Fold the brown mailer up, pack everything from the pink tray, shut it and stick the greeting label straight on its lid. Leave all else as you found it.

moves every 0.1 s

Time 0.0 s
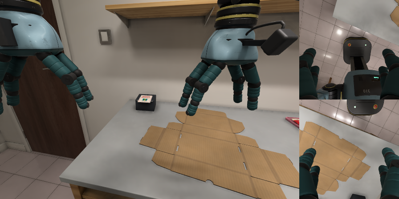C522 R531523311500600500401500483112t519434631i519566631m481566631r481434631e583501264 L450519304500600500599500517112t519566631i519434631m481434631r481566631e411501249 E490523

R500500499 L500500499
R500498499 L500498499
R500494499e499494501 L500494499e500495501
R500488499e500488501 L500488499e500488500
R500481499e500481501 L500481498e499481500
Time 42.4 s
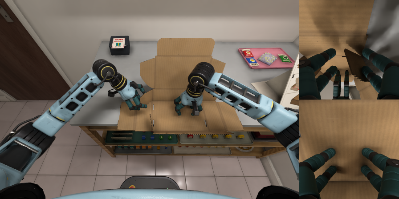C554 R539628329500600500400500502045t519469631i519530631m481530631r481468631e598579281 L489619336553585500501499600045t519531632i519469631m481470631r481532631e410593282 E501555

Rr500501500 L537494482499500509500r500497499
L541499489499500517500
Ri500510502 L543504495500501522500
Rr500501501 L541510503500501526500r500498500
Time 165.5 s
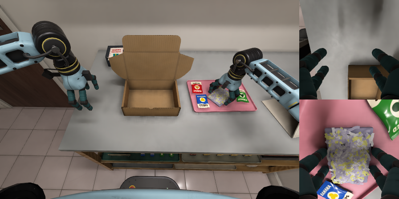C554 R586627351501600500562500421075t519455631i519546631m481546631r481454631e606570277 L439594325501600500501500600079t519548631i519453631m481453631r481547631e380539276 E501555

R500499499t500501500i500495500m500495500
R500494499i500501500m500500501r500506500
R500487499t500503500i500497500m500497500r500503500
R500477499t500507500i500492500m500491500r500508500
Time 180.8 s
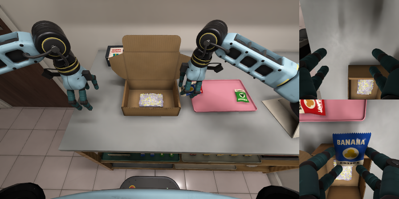C554 R531599339491600500501500400049t519470634i519535633m481521632r481479632e595558292 L439594324501600500501500600079t519548631i519453631m481453631r481547631e380539276 E501555

R422498500
R421499499
R421500501
R424507508
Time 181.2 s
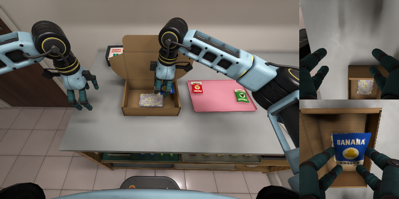C554 R505599339491600499500499400049t519470634i519535633m481521632r481479632e575558302 L439594324501600500501500600079t519548631i519453631m481453631r481547631e380539275 E501555

R431516514
R448533515
R467548512
R485553507
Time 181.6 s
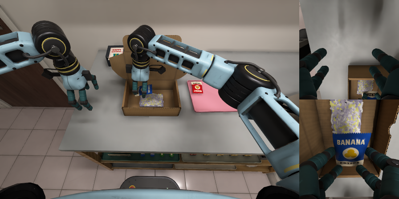C554 R485608344491600499500499400049t519470634i519535633m481521632r481479632e555560304 L439594324501600500501500600079t519548631i519453631m481453631r481547631e381539275 E501555

R496549503
R501538500
R502527499
R502515499
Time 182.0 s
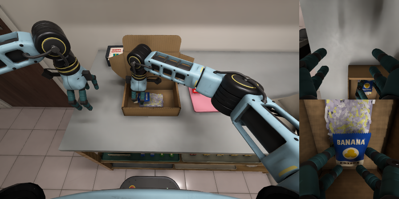C554 R483622344491600500500500400049t519470634i519535633m481521632r481479632e553565303 L439594324501600500501500600079t519548631i519453631m481453631r481547631e380539275 E501555

hold
hold
hold
Rt500492500i500505500
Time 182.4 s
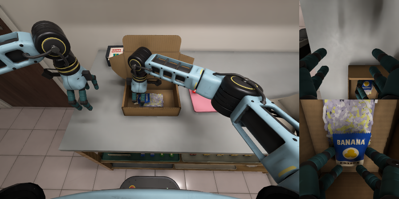C554 R484624345491600500500500400049t519470634i519535633m481521632r481479632e553566303 L439594324501600500501500600079t519548631i519453631m481453631r481547631e380539275 E501555

Rt500491500i500506500
Rt500490500i500506500
Rt500491500i500502500
Rt500493499i500499500
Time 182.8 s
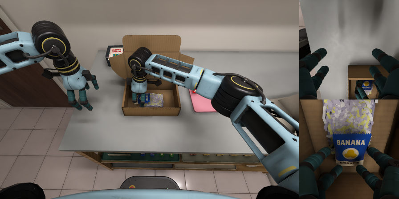C554 R484624345491600500500500400066t519458634i519540633m481521632r481479632e553566303 L439594324501600500501500600079t519548631i519453631m481453631r481547631e380539275 E501555

Rt500495499i500498500
Rt500496499
Rt500498499
Ri500499500
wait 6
R502500499
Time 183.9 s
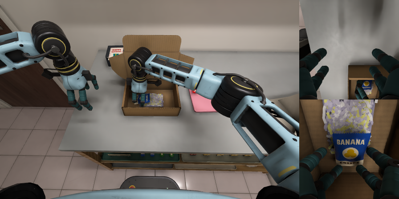C554 R484624345490600500500500400069t519453633i519538633m481521632r481479632e553566303 L439594324501600500501500600079t519548631i519453631m481453631r481547631e380539275 E501555

hold
hold
R501499499
hold
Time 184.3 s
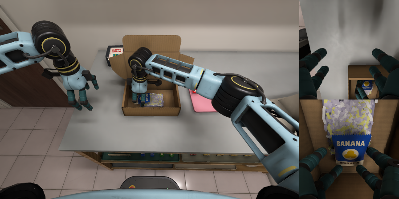C554 R484624345490600500500500400069t519453633i519538633m481521632r481479632e554566303 L439594324501600500501500600079t519548631i519453631m481453631r481547631e380539275 E501555

hold
R501493499
R502482499
R505459497
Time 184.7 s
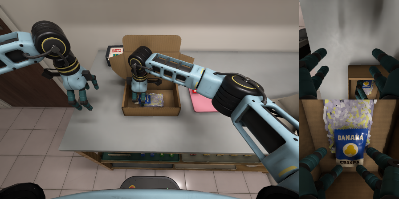C554 R484622345490600500500500400069t519453633i519538633m481521632r481479632e554565303 L439594324501600500501500600079t519548631i519453631m481453631r481547631e380539275 E501555

R513441493t500502500
R535443486t499504499i500501499
R557458481i500502499
R577477483t499504499
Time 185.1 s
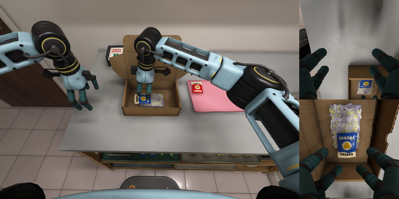C554 R493605341490599501500501400066t519457632i519539633m481521632r481479632e566559304 L440594324501600500501500600079t519548631i519453631m481453631r481547631e381539275 E501555

R586490489t500504499i500501499
R590498494
R590500497t500502500
R590503499499497499500t500501500i500499499
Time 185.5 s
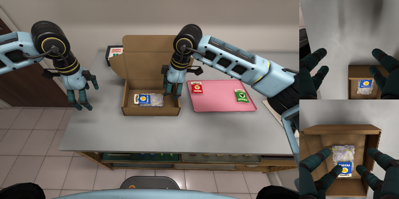C554 R521602339490599501500501400063t519461631i519540632m481521632r481479632e589559295 L439594324501600500501500600079t519548631i519453631m481453631r481547631e380539275 E501555

R589505502499493499500
R585508510499483499500
R577510520499473499500
R562511533500461498500
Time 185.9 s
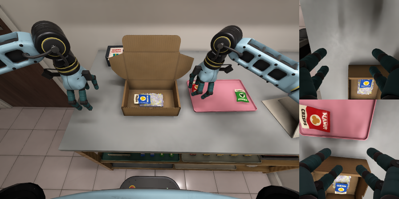C554 R549605342490599499516500401061t519461631i519539631m481521632r481479632e604558284 L439594324501600500501500600079t519548631i519453631m481453631r481547631e380539276 E501555

R546511543500451498500
R528511542501445499500
R516512535501442499500
R508513527502442499500
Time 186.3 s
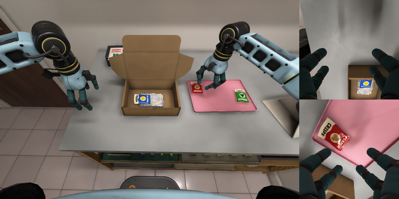C554 R562609355492599493569500427061t519461631i519539631m481521632r481479632e598558289 L439594324501600500501500600079t519548631i519453631m481453631r481547631e380539275 E501555

R504516521502443499500
R495522514502448499500
R487526506501456499500
R487521501501471499500
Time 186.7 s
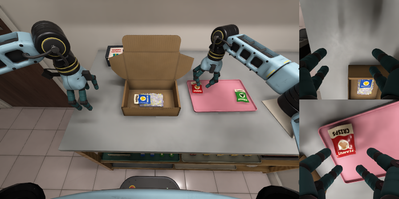C554 R561615361498600490598500480061t519461631i519539631m481521632r481479632e591559295 L439594324501600500501500600079t519548631i519453631m481453631r481547631e380539275 E501555

R492511499501485500500
hold
hold
R500500499
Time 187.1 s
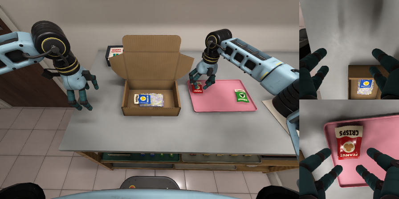C554 R559618361499600491600500493061t519461631i519539631m481521632r481479632e589560295 L439594324501600500501500600079t519548631i519453631m481453631r481547631e380539275 E501555

hold
R502503499499500497500
R507510498497500491500
R509514498496500489500
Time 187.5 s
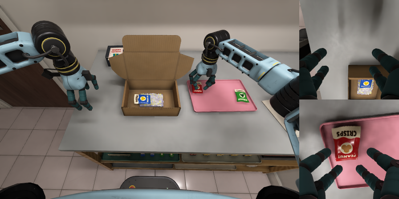C554 R561620361504599489600495493061t519461631i519539631m481521632r481479632e588560296 L439594324501600500501500600079t519548631i519453631m481453631r481547631e380539275 E501555

R506514498
R504511499499500496500
R504508498
R506506498
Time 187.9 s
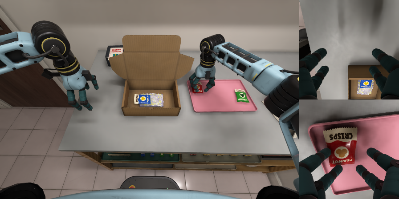C554 R562624360509599487599490493061t519461631i519539631m481521632r481479632e586561297 L439594324501600500501500600079t519548631i519453631m481453631r481547631e380539275 E501555

R507505498
R507504499t500501500
hold
R502501499t500502501
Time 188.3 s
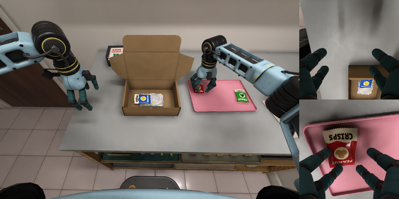C554 R564625361509599487599490493061t519461631i519539631m481521632r481480632e587561297 L439594325501600500501500600079t519548631i519453631m481453631r481547631e380539276 E501555

R500495499t500502501r500501500
R498489499501500502500
R495484499503501508500t500502500
R495483498504501510500t500500499
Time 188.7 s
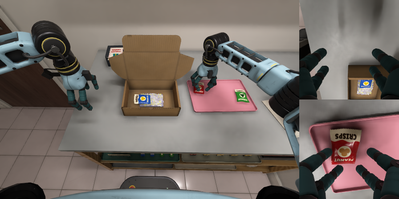C554 R563621361504599489600495493059t519463632i519539631m481521632r481481632e588560296 L439594324501600500501500600079t519548631i519453631m481453631r481547631e380539275 E501555

R497489498t500499499
Rt500498500
hold
hold
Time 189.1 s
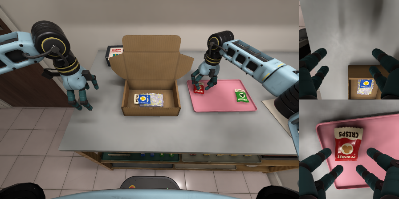C554 R562620361500600491600499492061t519461631i519539631m481521632r481481632e591560294 L439594324501600500501500600079t519548631i519453631m481453631r481547631e380539275 E501555

R500499499
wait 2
R500499499
R499499499
hold
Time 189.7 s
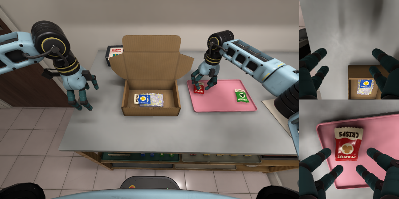C554 R562619361500600491600499492061t519461631i519539631m481521632r481481632e591560294 L439594324501600500501500600079t519548631i519453631m481453631r481547631e380539275 E501555

hold
hold
R499506498507505500500
R497513497512509500500
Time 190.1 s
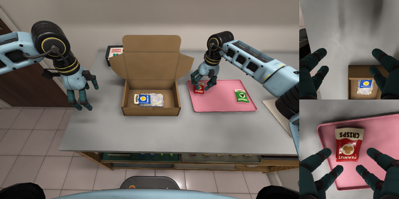C554 R562621361500600494599499490061t519461631i519539631m481521632r481481632e591560294 L439594324501600500501500600079t519548631i519453631m481453631r481547631e380539275 E501555

R498515496512509500500
R499514497508505500500
R499511498504502500500
R500510499502501500500
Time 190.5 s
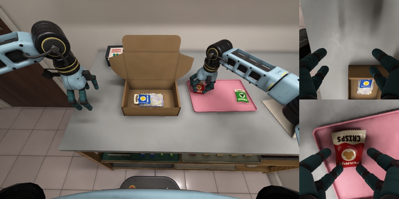C554 R561625360500600504599500483061t519461631i519539631m481521632r481481632e596563290 L439594324501600500501500600079t519548631i519453631m481453631r481547631e380539275 E501555

R500507499502500500500
R500505499501500500500
Rm500498500
Rm500497500r500502500
hold
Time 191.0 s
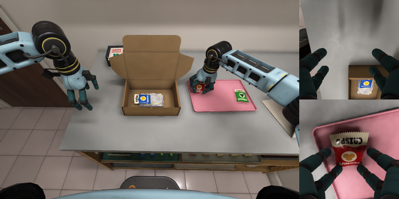C554 R561626361500600504599500483061t519461631i519539631m481523632r481479632e596563291 L439594325501600500501500600079t519548631i519453631m481453631r481547631e380539276 E501555

Rm500496499r500503499
Rt500508500i500495500m500495499
Rt500505501i500498501m500496499
Rt500505501i500498501r500504499
Rt500505501i500498501
Rt500506500m500495499
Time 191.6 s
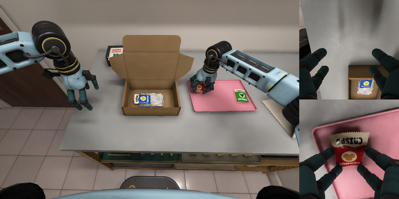C554 R561626361501600504599500483051t519468633i519535632m481523632r481479632e596563291 L439594325501600500501500600079t519548631i519453631m481453631r481547631e380539276 E501555

R501503500t500506500i500497500
Rt500506500i500496500r499504499
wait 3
R501497500499500501500r500503499
R502490500496500501500m500497500
R502480501492500502500r500501500
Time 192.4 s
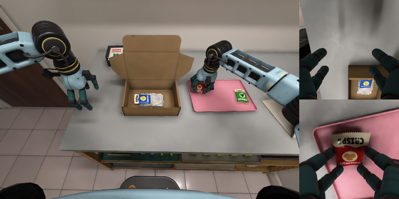C554 R561625360500600503599500483049t519470633i519535632m481522632r481482631e595563291 L439594325501600500501500600079t519548631i519453631m481453631r481547631e380539276 E501555

R501473500488500502500
R500477499490500501500t500503500i500495500
hold
hold
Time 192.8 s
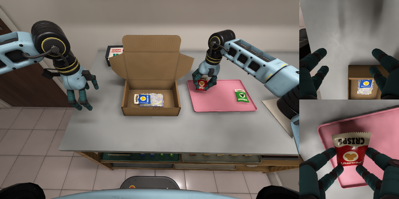C554 R561618360498600492599500483049t519470633i519536632m481521632r481481631e592560294 L439594324501600500501500600079t519548631i519453631m481453631r481547631e380539275 E501555

hold
hold
R504488499500512500500
R507478498500526501500
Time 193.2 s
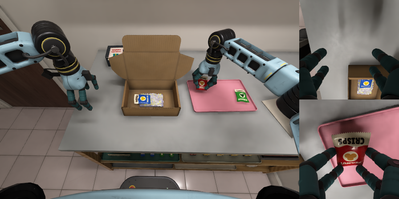C554 R561617360498600492598500480049t519470633i519536633m481521632r481481631e592559294 L439594324501600500501500600079t519548631i519453631m481453631r481547631e380539275 E501555

R506475492500541501500
R501478485500549501500
R497482479500553500500
R493484473499555500500
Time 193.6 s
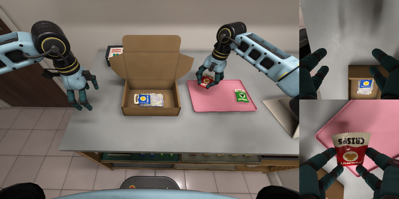C554 R562609357494600494575501434049t519470633i519536633m481521632r481481631e597558290 L439594324501600500501500600079t519548631i519453631m481453631r481547631e380539275 E501555

R485482462499556501500
R474480453499554501500
R458479456499546501500
R443481465499536501500
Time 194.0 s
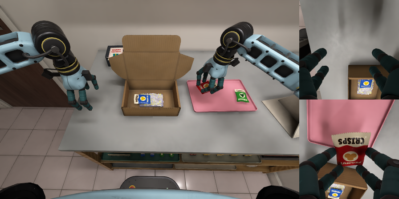C554 R554603344492600500523502403049t519470633i519536633m481521632r481481631e605558283 L439594324501600500501500600079t519548631i519453631m481453631r481547631e380539275 E501555

R431485478498525501500
R424490488498516501500
R421494495
R421498500
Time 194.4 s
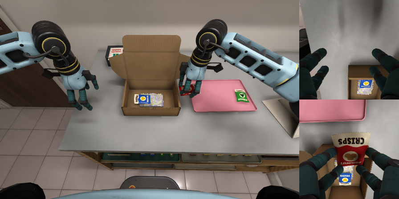C554 R531599339491600500499500400049t519470633i519536633m481521632r481481631e595558292 L439594324501600500501500600079t519548631i519453631m481453631r481547631e380539275 E501555

R424504507
R429514514
R446532516
R465548512
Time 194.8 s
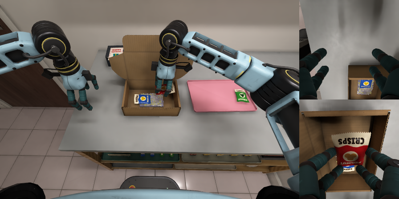C554 R507603343491600499499499400049t519470633i519536633m481521632r481481631e575560302 L439594324501600500501500600079t519548631i519453631m481453631r481547631e380539275 E501555

R483553507
R494549502502500501500
R500538500
R501527499
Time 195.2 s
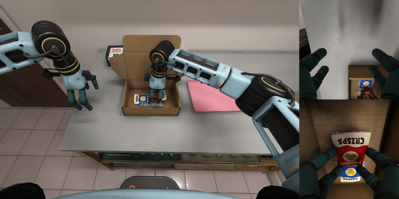C554 R502620345491600500498500400049t519470633i519536633m481521632r481481631e570566301 L439594324501600500501500600079t519548631i519453631m481453631r481547631e380539275 E501555

R502515500
hold
R501502499
R501501499m500499500
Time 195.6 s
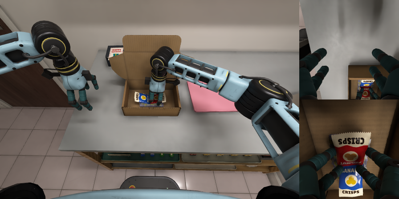C554 R502623345491600500498500400049t519470633i519536633m481521632r481481631e570568301 L439594324501600500501500600079t519548631i519453631m481453631r481547631e380539275 E501555

R501501499
Rm500498500
Rt500492500i500503500m500501500
Rt500490500i500504500m500501500
Rt500490500i500505500
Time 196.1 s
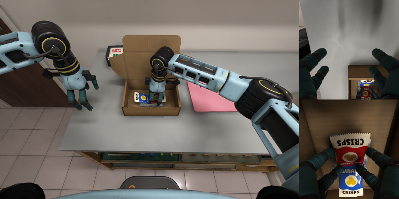C554 R502623345491600500498500400056t519465633i519537633m481521632r481481631e570568301 L439594324501600500501500600079t519548631i519453631m481453631r481547631e380539275 E501555

Rt500492499i500502500m500500501
Rt500494499i500499500m500499500
hold
Ri500498500
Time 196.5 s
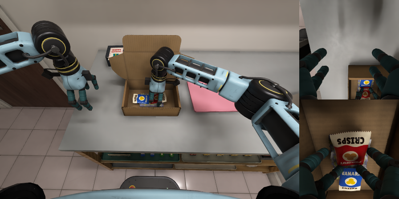C554 R502624345491600500498500400066t519456633i519539633m481520632r481481631e570568301 L439594324501600500501500600079t519548631i519453631m481453631r481547631e380539275 E501555

hold
hold
hold
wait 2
R501500499
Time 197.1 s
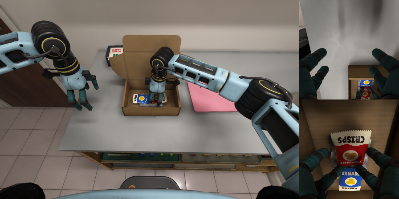C554 R502624345491600501499500400066t519456632i519538633m481520632r481481631e570568301 L439594324501600500501500600079t519548631i519453631m481453631r481547631e380539275 E501555

hold
hold
hold
hold
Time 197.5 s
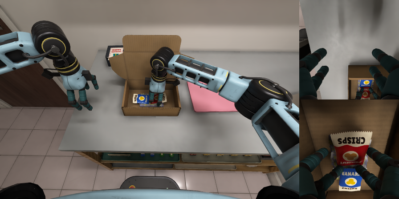C554 R503624345491600501499500400066t519456632i519538633m481520632r481481631e571568301 L439594324501600500501500600079t519548631i519453631m481453631r481547631e380539275 E501555

hold
R501493499
R502483499m500501500
R505461497
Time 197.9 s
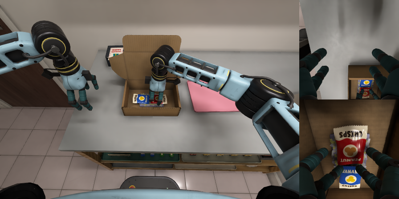C554 R503621345491600501499500400066t519456632i519538633m481520632r481481631e571567301 L439594324501600500501500600079t519548631i519453631m481453631r481547631e380539275 E501555

R512443494t500502499
R533444486t500503499i500501499
R555457480t500504499
R573476482t500503499
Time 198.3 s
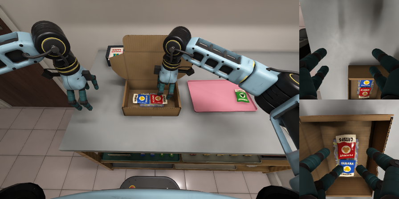C554 R511605341490600501498501400063t519459632i519538632m481521632r481481631e581561299 L439594324501600500501500600079t519548631i519453631m481453631r481547631e380539275 E501555

R583490488499498500500t500503500
R586499493499488499500
R586503496499476499500t500501500
R586506498499464499500
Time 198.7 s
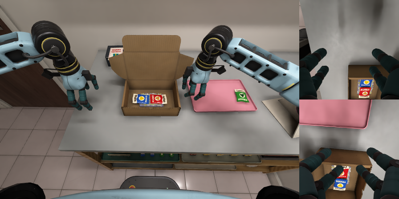C554 R542603338490600500515501401061t519462631i519539632m481521632r481481631e600559288 L439594324501600500501500600079t519548631i519453631m481453631r481547631e380539275 E501555

R585508500499456499500
R585509504500453499500
R586509508500454499500
R586509510500456499500
